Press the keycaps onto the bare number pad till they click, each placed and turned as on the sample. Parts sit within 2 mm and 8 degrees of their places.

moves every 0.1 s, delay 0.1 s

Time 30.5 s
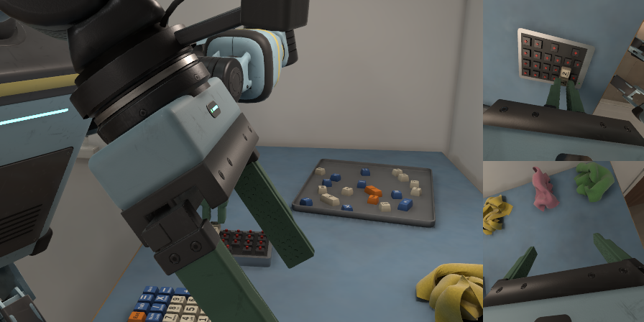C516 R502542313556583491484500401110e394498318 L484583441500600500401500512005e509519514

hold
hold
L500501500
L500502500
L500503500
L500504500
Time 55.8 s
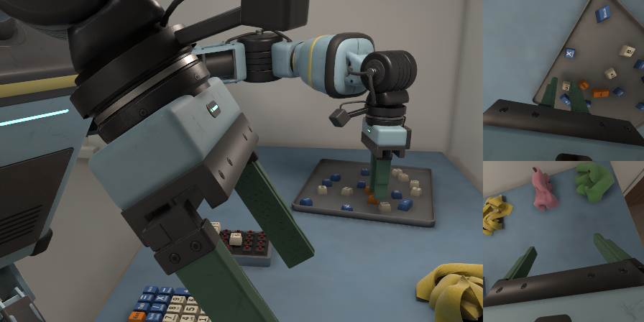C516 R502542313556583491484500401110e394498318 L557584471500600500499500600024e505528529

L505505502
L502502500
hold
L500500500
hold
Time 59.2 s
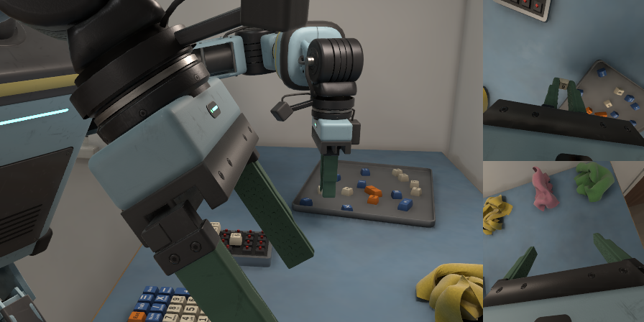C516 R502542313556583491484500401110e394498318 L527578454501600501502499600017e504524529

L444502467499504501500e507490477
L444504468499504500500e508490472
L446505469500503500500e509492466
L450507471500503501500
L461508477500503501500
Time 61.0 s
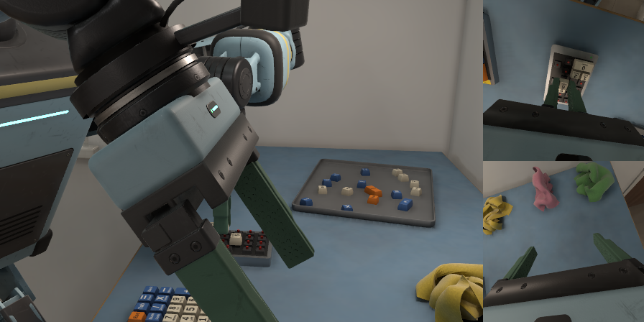C516 R502542313556583491484500401110e394499318 L487583430501600500512500599017e511520504

L500507500
L500506500
L500505500
L500503500
L500502500
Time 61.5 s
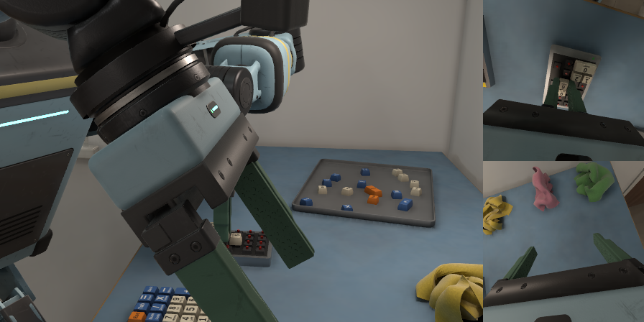C516 R502542313556583491484500401110e394499318 L487586430501600500512500599017e511522504

hold
hold
hold
L500500500500500500515
L500500500500500500505
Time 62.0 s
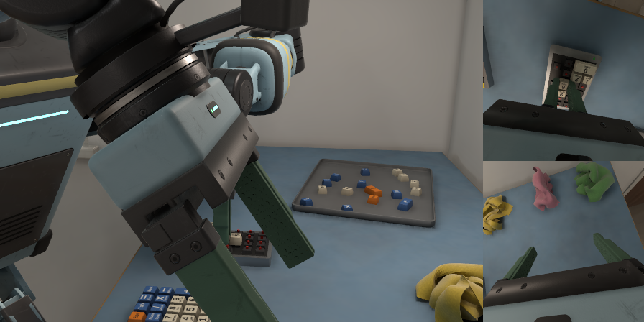C516 R502542313556583491484500401110e394499318 L487586431501600500512500599018e511522504

hold
hold
L500499500
L500496500
L500493500
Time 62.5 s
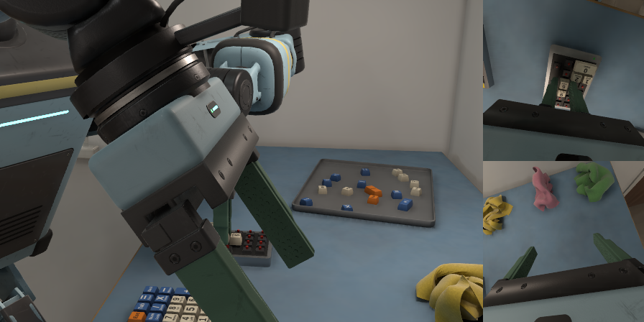C516 R502542313556583491484500401110e394499318 L487586431501600500512500599022e511522504

L500492500
L500494500
hold
hold
hold
L500500500500500500478
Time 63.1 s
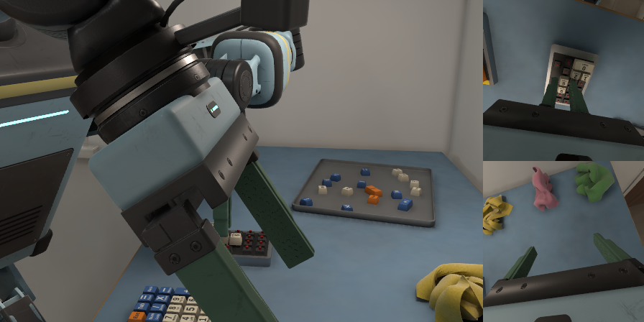C516 R502542313556583491484500401110e394499318 L487583431501600500512500599022e511521504

hold
hold
hold
L500501500
L500502500
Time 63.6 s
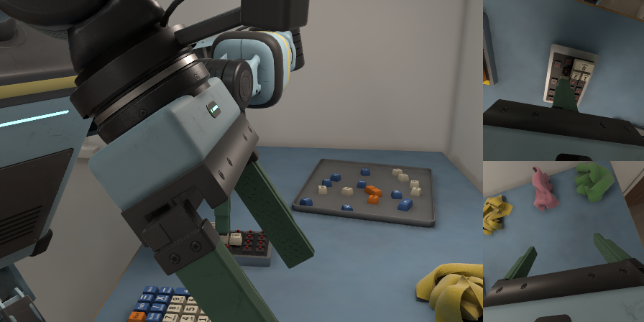C516 R502542313556583491484500401110e394499318 L487583431501600500512500599000e511521504

L500503500
L500504500
L500505500e500498500
L500504500
hold
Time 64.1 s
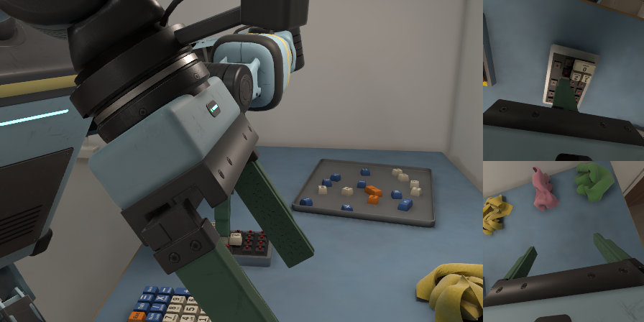C516 R502542313556583491484500401110e394498318 L487585431501600500512500599000e511521504

L500504500
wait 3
L500501500
L501497501500499500500
L507490504500494500500
L514483508500487500540
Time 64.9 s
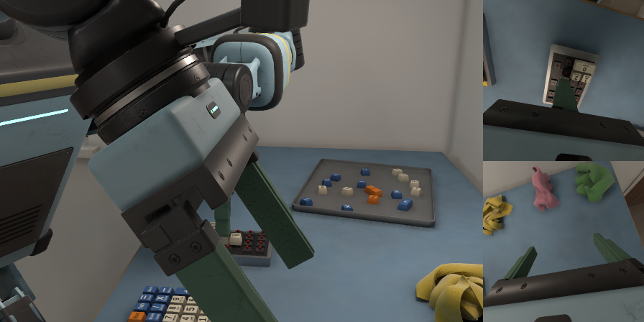C516 R502542313556583491484500401110e394498318 L487584431501600500511500599000e511520504

L524484513500478500540
L534489518500469500539
L543494523500460501500e493503532
L550498527500454500500e491502533
L553499528500452500500e491503529
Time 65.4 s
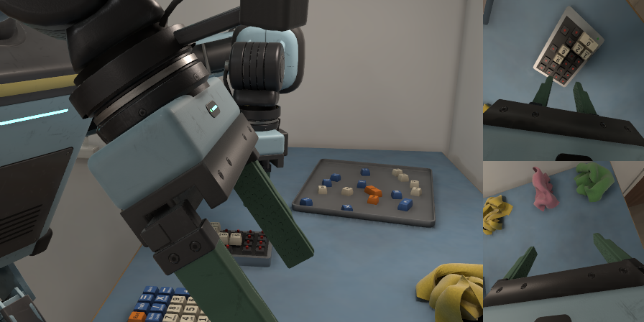C516 R502542313556583491484500401110e394498318 L502578439500600500464500593044e508520516

L553500528500451500500e493506522
L553500528500451500500e494504517
L553501529500451500500
L553501529500452499500
L553503529501452499500
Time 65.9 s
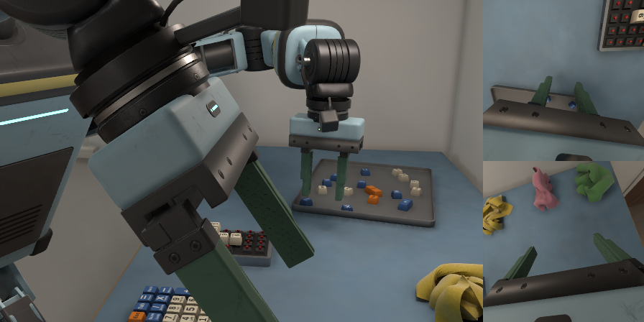C516 R502542313556583491484500401110e394498318 L528578453500600500407500537044e504522528

L554505528501451500500
L553508527501452500500e503501493
L550511526500455499500e505501490
L544512523500460499500
L534513517501469499500
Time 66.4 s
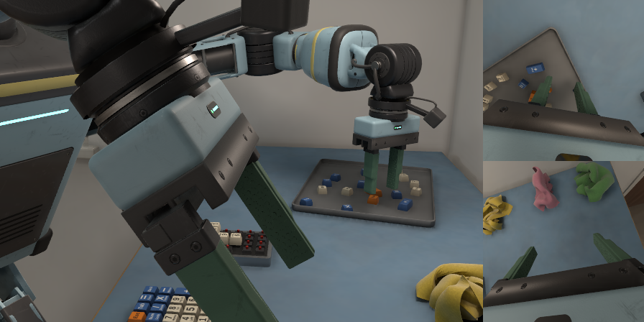C516 R502542313556583491484500401110e394498318 L559581470500600500418500443044e505524526

L525511511501478499500
L514508506500488499500
L506504503500495499500
L502502500
L501501499500500500500
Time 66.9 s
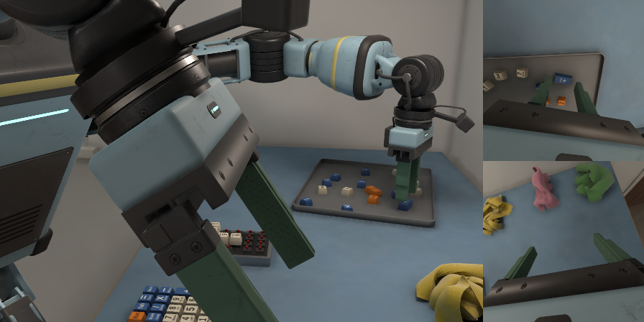C516 R502542313556583491484500401110e394498318 L570586476500600500444501417044e507526522

hold
hold
hold
L500501500
L500503500
L500505500
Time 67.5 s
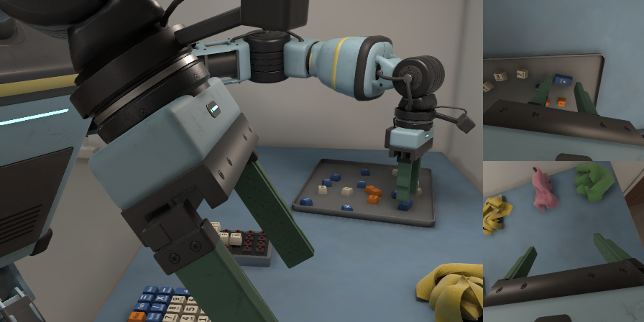C516 R502542313556583491484500401110e394498318 L571586476500600500444501417044e508526522

L500507500500499500500
L500509500
L500508500
L500506500
L500504500
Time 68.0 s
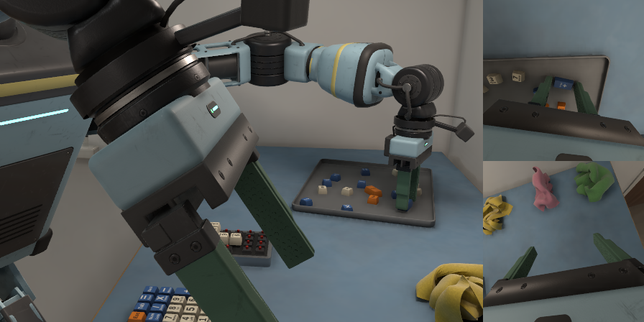C516 R502542313556583491484500401110e394498318 L571590476500600500445501417044e508528521

hold
hold
L500500500500500500489
hold
hold
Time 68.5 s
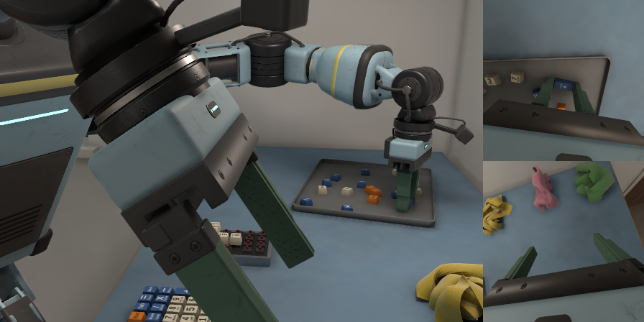C516 R502542313556583491484500401110e394498318 L571591476500600500445501417037e508528521

hold
L500500500500500500494
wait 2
L500495500
L500489500
L498480499500503500500
L496474497500506500500
L490474494500514500500
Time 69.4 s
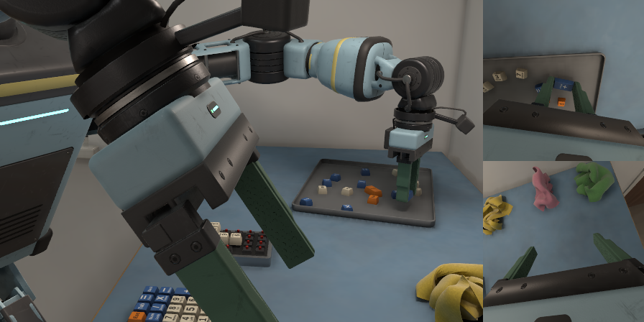C516 R502542313556583491484500401110e394498318 L570585476500600500442501418037e508527522

L483481490500524500500e496489506
L476489486500536500500
L471496482500544500500
L467500480500549500500
L466500479500551500500
